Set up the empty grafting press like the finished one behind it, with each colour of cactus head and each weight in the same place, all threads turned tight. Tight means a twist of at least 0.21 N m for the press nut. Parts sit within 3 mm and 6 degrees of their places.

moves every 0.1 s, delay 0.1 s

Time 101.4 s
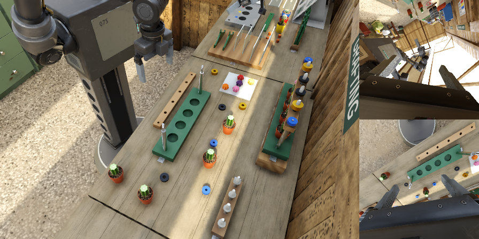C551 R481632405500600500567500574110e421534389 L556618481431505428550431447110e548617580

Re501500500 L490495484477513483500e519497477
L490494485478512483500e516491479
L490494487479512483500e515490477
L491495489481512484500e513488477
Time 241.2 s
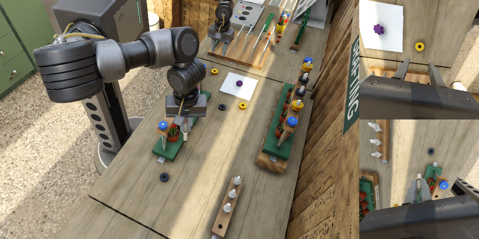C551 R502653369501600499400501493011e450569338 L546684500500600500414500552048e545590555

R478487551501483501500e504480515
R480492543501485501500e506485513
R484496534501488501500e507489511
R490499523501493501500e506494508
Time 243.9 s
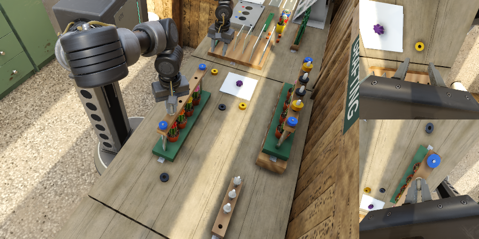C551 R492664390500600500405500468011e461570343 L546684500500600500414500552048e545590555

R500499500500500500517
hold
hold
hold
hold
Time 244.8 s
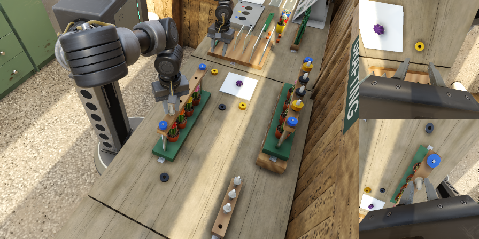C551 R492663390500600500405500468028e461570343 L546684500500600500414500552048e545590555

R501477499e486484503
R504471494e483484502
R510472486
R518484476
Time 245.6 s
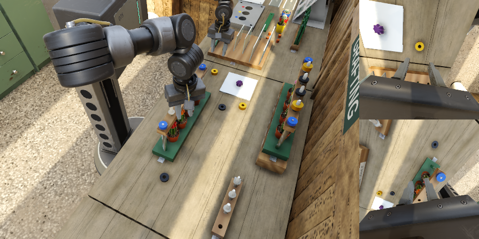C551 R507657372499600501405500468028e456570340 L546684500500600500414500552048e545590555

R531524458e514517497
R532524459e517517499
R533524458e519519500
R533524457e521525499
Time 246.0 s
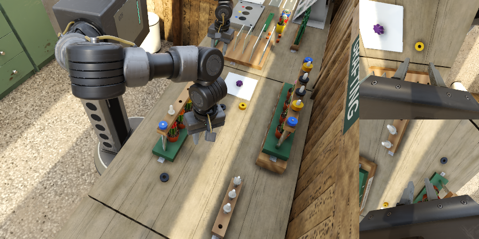C551 R520666355499600501405500468028e463577340 L546684500500600500414500552048e545589555

R533525457
R532525458
R532525459e528529509
R529523463
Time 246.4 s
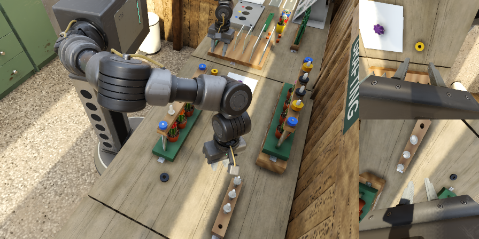C551 R533676337499600501405500468028e475588342 L546684500500600500414500552048e545589555

R525521469
R518514478
R510508488e513516507
R504503495e504511501
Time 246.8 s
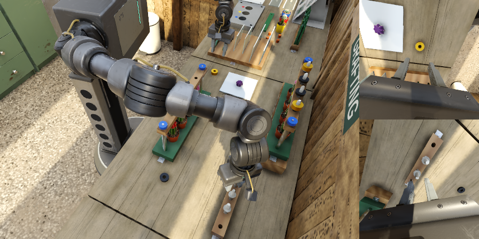C551 R541682327499600501405500468028e484597347 L546684500500600500414500552048e545589555

hold
hold
hold
hold
hold
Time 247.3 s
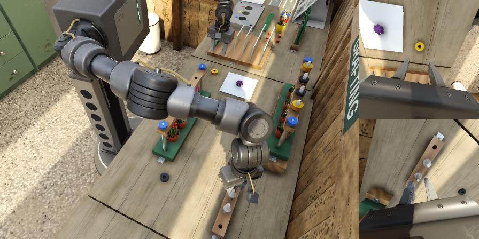C551 R541683327500600500405500468028e484598347 L546684500500600500414500552048e545590555

hold
R501502500
R501505501
R501512501
R502519501
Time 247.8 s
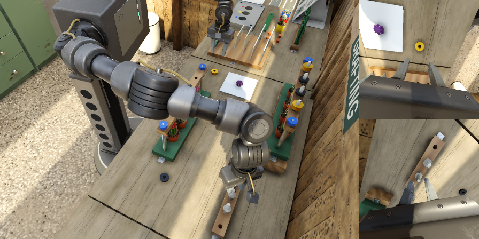C551 R542684327500600500405500468028e485600347 L546684500500600500414500552048e545590555

R501522501
R501521500
R500515500
R500508500e499509497
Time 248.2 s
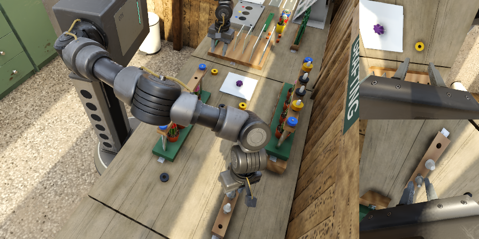C551 R542693327500600500405500468028e486605347 L546684500500600500414500552048e545590555

hold
hold
R500500500
R500500500500500500472
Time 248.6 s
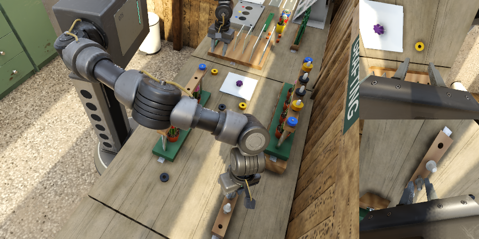C551 R542694327500600500405500468028e486607347 L546684500500600500414500552048e545590555

hold
hold
hold
hold
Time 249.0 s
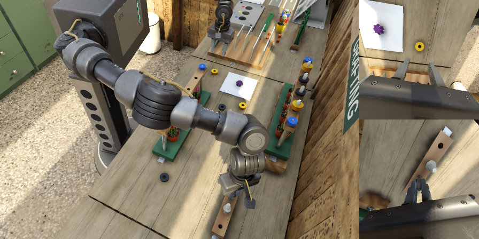C551 R542694327500600500405500468011e486607347 L546684500500600500414500552048e545590555

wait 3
R500498500
R500494500
R499483501
R499472502
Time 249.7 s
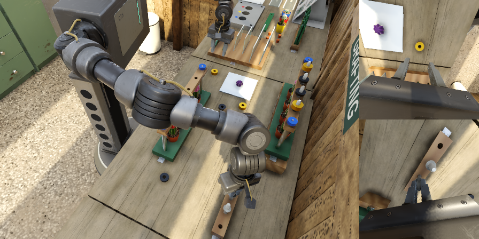C551 R542691327500600500405500468011e485605347 L546684500500600500414500552048e545590555

R497462508
R494458516
R490463529
R486471540e480471493
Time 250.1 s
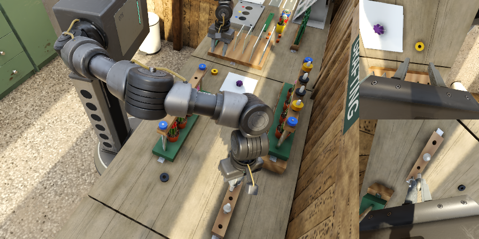C551 R540676334500600500405500468011e480594345 L546684500500600500414500552048e545590555

R483478547e480473494
R481482550e484474498
R481484552e489479501
R482485552e493478505
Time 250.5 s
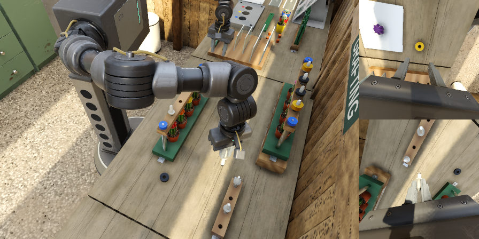C551 R532667354501600499405500468011e473583344 L546684500500600500414500552048e545590555

R482485552e495478508
R482485552e499481510
R481485553e501485510
R482484552e504486512
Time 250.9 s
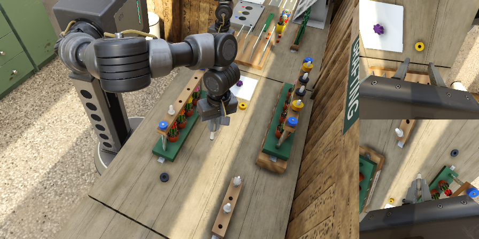C551 R525661375501600499405500468011e472575347 L546684500500600500414500552048e545590555

R482484552e504480517
R482485551e505476522
R482485553e506477524
R481485553
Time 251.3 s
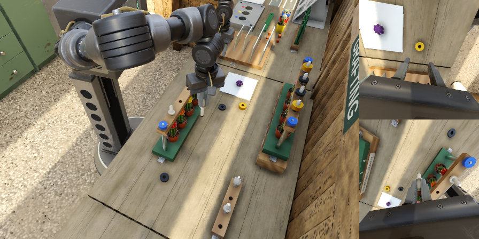C551 R517654396501600499405501468011e474566355 L546684500500600500414500552048e545589555

R482487551
R483489549
R485494543
R488497535
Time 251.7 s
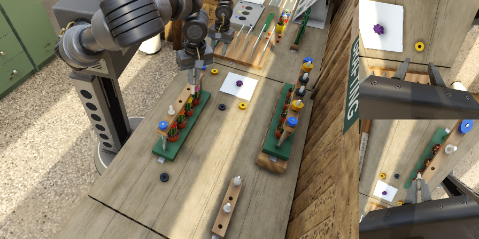C551 R510650416501600499405501468011e478561365 L546684500500600500414500552048e545589555

R493500521
R496501510
R498501503
hold
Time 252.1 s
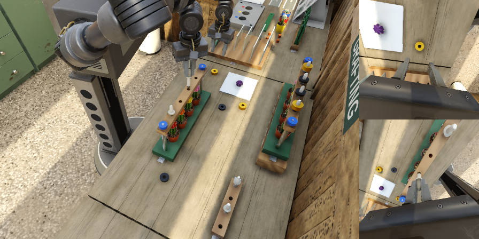C551 R508650422500600500405500468011e480561369 L546684500500600500414500552048e545589555

hold
hold
hold
hold
hold
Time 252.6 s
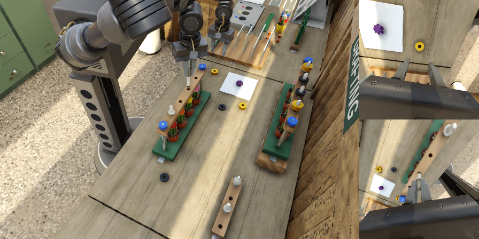C551 R508650422500600500405500468011e480561369 L546684500500600500414500552048e545589555

R501501501
R501504502
R501508502e504502504
R500511501
R500513500
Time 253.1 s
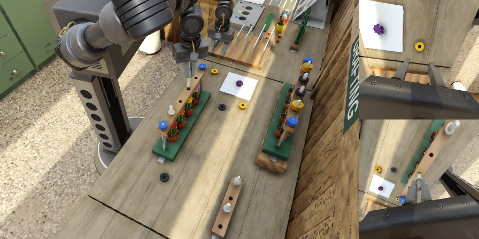C551 R508653422500600500405500468011e482562370 L546684500500600500414500552048e545590555

R500514500
R500516500
R500516500
R500516500
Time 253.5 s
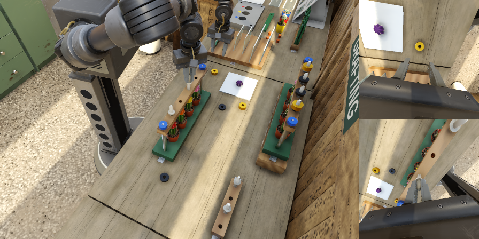C551 R508659422500600500405500468011e485566369 L546684500500600500414500552048e545590555

R500514500
R500510500
R500505500
R500502500
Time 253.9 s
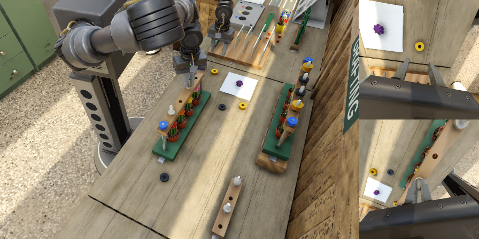C551 R508664422500600500405500468011e487569369 L546684500500600500414500552048e545590555

hold
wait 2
R500500500500500500517
hold
hold
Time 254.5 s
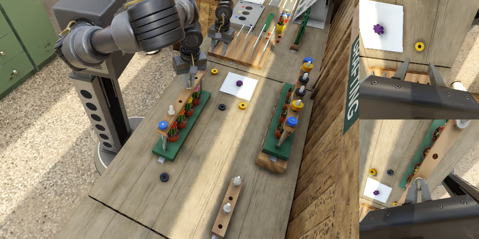C551 R508664422500600500405500468016e488569369 L546684500500600500414500552048e545590555

hold
R500498500
R500496500
R500490499
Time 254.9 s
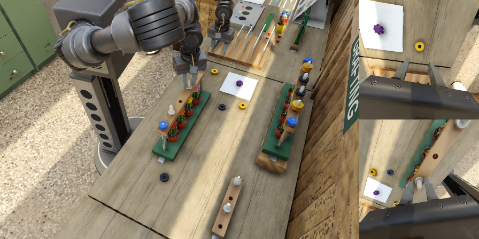C551 R508663422500600500405500468028e487569369 L546684500500600500414500552048e545590555

R501481497
R505477489
R510481477e482489488
R515492465
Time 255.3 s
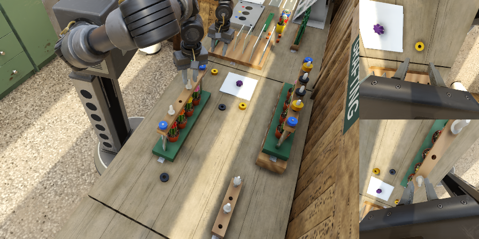C551 R510656419500600500405500468028e482564366 L546684500500600500414500552048e545590555

R519504457
R522513452
R522517451
R521517452
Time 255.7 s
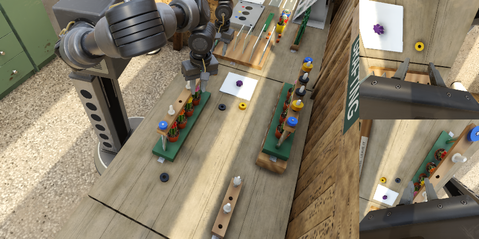C551 R518658401500600501405500468028e478570357 L546684500500600500414500552048e545590555

R521517453
R522517452e498513488
R522518452e500512491
R522517452
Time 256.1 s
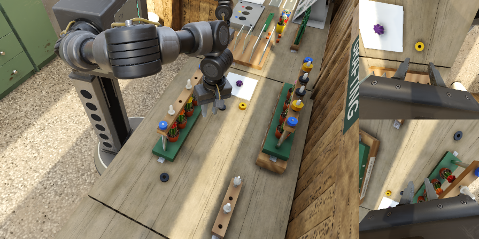C551 R527665381500600501405500468028e477576351 L546684500500600500414500552048e545589555

R522518452
R523517452
R523518452e509524496
R522519453
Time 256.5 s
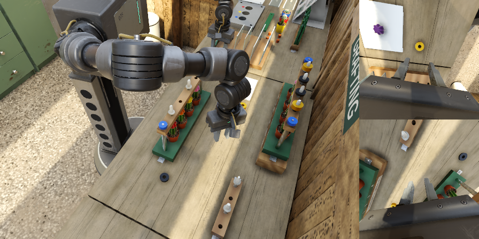C551 R536672361499600500405500468028e480584349 L546684500500600500414500552048e545589555

R521520454
R519518459e516525505
R516516467
R511512478
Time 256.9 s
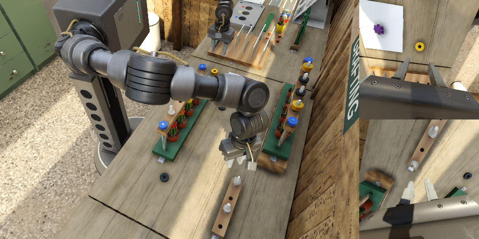C551 R544680343499600501405500468028e486594351 L546684500500600500414500552048e545590555

R507507488
R503503496
R501501499
hold
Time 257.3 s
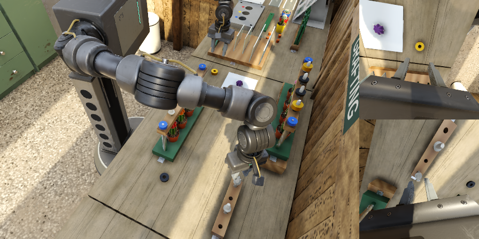C551 R547683338500600500405500468028e488596352 L546684500500600500414500552048e545590555

hold
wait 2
R500501500
R500504501
R501512501
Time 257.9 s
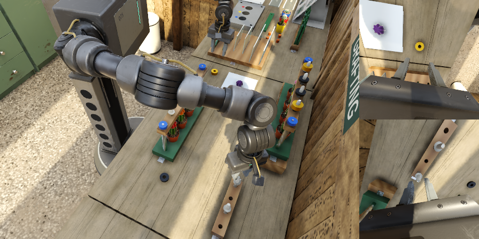C551 R547684338500600500405500468028e488597352 L546684500500600500414500552048e545590555

R501518501e502518497
R501522500e502520497
R500522500
R500515500
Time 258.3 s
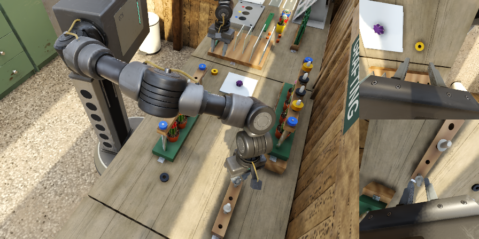C551 R548692338500600500405500468028e489604352 L546684500500600500414500552048e545590555

R499507501
R500502500
hold
R500500500
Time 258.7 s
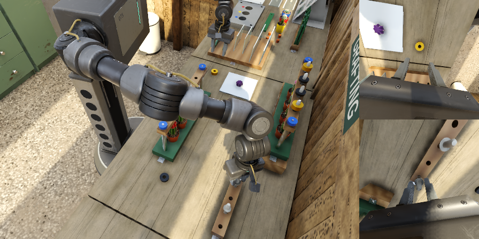C551 R547694338500600500405500468028e490605351 L546684500500600500414500552048e545590555

R500499500500500500472
hold
hold
hold
hold
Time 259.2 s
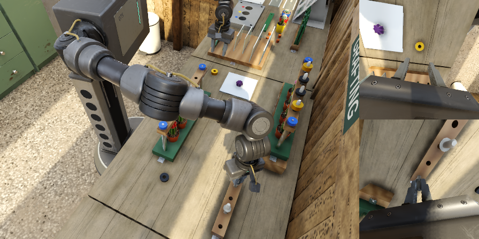C551 R547694338500600500405500468011e490605351 L546684500500600500414500552048e545590555

hold
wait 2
R500498500
R500493500
R500482501
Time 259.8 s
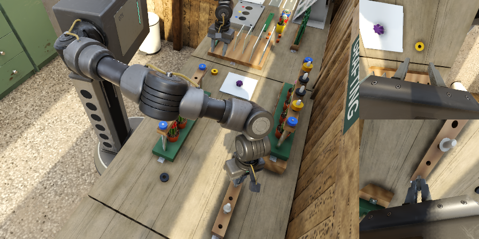C551 R547693338500600500405500468011e489604351 L546684500500600500414500552048e545590555

R499470502
R497460508
R494456517
R490462531
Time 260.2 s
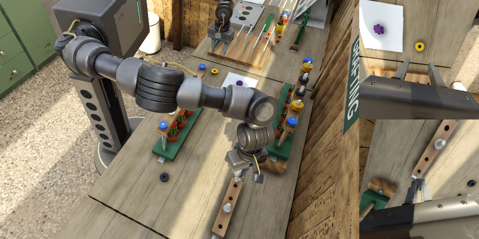C551 R546678342500600500405500468011e487595351 L546684500500600500414500552048e545590555

R487472542e486475496
R485479550e487474499
R483483553e491477502
R483485555e494478506
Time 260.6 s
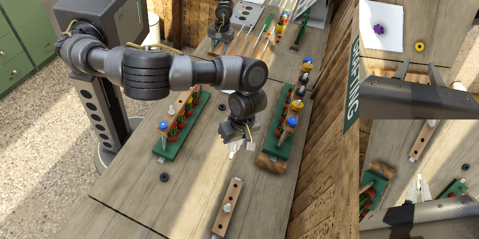C551 R540668361500600499405500468011e481584350 L546684500500600500414500552048e545590555

R483486555e497478510
R483485554
R483485554
R483485554e505486516
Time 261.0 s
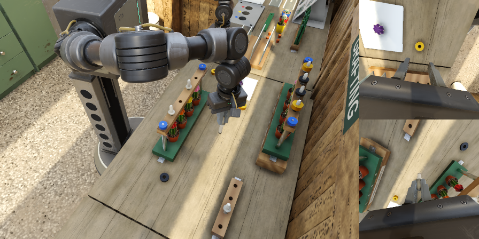C551 R533662383501600499405500468011e481576354 L546684500500600500414500552048e545590555

R483486554e505478522
R484486554e506478525
R483485555e508482526
R483485555e509486527
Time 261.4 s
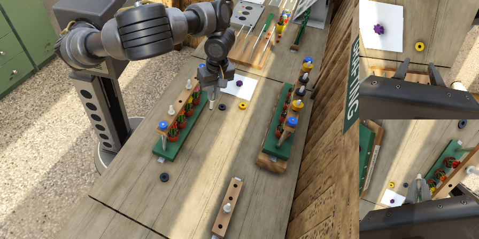C551 R526656405501600499405500468011e483568364 L546684500500600500414500552048e545590555

R484486553
R484487553
R484489551
R486493544
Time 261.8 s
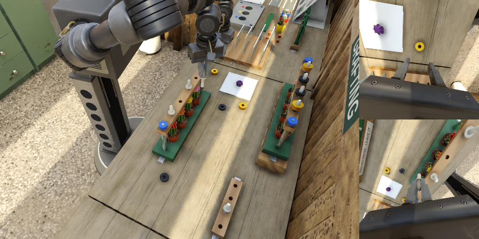C551 R519650427500600500405500468011e487563377 L546684500500600500414500552048e545590555

R489497535
R493500522
R496501511
R499501503
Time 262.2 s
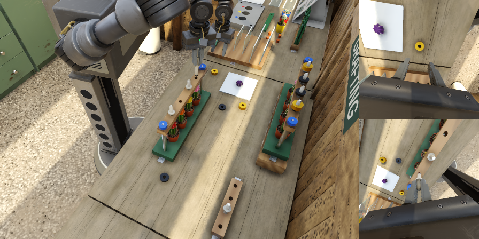C551 R516650438500600500405500468011e490563384 L546684500500600500414500552048e545590555

hold
hold
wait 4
R500501501
R501504501
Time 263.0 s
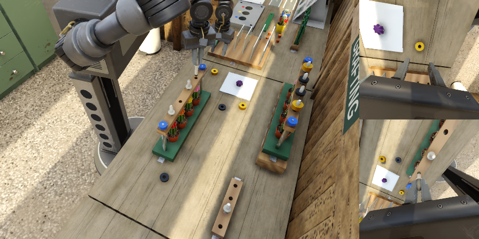C551 R516650438500600500405500468011e490563384 L546684500500600500414500552048e545590555

R501508501
R500511500e503503502
R499513500
R499514500
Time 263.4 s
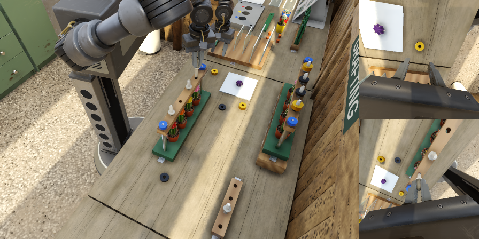C551 R516654438500600500405500468011e492564384 L546684500500600500414500552048e545590555

R500516500
R500516500
R500515500
R500514500
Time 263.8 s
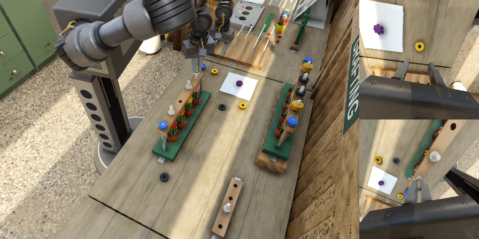C551 R516661438500600500405500468011e495569384 L546684500500600500414500552048e545590555

R500510500
R500505500
R500502500
hold
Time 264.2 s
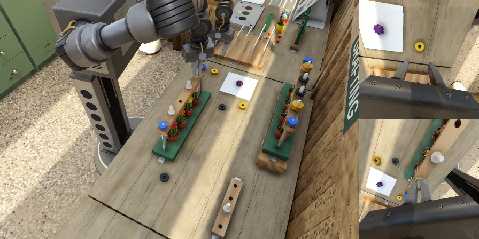C551 R516664438500600500405500468011e496571384 L546684500500600500414500552048e545590555

hold
hold
R499500500500501500517
hold
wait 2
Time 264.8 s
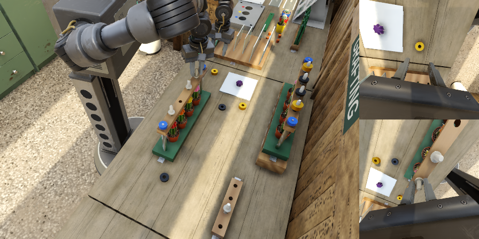C551 R516664438500600500405500469028e496571384 L546684500500600500414500552048e545590555

R500498500
R500496500
R500487500
R500475500
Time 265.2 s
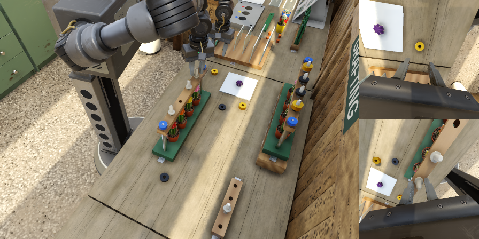C551 R516662438500600500405500469028e495570384 L546684500500600500414500552048e545590555

R502466500
R504462500
R513471500500500500520
R525489498e500494511
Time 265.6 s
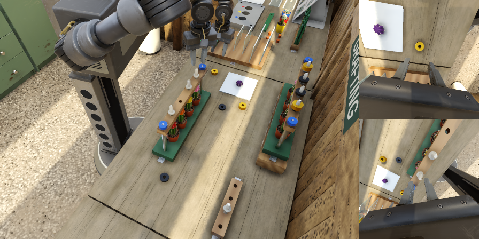C551 R518648438500600500405500469028e490562385 L546684500500600500414500552048e545590555

R536510497e511507515
R543525497e519518516
R542536497
R539543497
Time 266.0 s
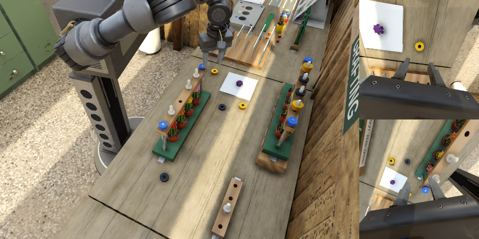C551 R535656437499600500405499469048e496568391 L546684500500600500414500552048e545589555

R537547498
R536548498
R536548498
R536549498
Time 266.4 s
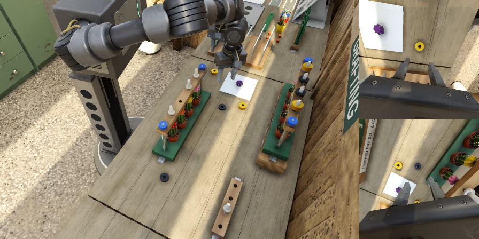C551 R550675436499600500405499469048e506583398 L546684500500600500414500552048e545589555

R535549498
R535548498
R533543498
R528538499e509547527
